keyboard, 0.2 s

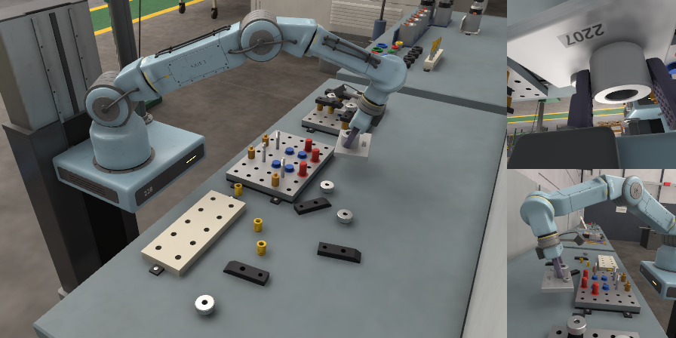R 274 565 1017, -30 94 15, -43 1 -90, 47. Base. Camera 667, 0 56 83, 100 0 0

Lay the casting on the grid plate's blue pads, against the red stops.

> a21 r9 s4 q20 x10
